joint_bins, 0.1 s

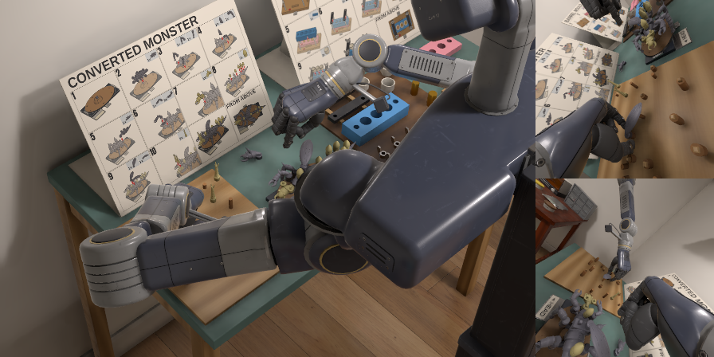R joints 56 50 -86 89 98 -54 -69, 482 -72 125, 18 33 -92, 13 92 36, 0, tips 21 44 80, 17 47 124, 6 44 75, -10 40 66, -22 39 60. L joints 51 78 -124 88 75 -17 -15, 505 172 32, 17 9 -98, -53 85 -1, 10, tips 15 -29 125, 15 -65 125, 7 -43 74, -10 -40 66, -21 -39 59. Torso joints 648. Base. Camera -402 787 1345, 50 -46 -73, -66 -75 1

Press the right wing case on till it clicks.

142 126 116 141 114 137 154 0 128 128 128 128 128 128 128 128 128 128 128 128 128 128 128 128 127 128 127 128 128 128 28 128 128 128 128 128 128 128 128 128 128 128 128 128 128 128 129 128 128 128
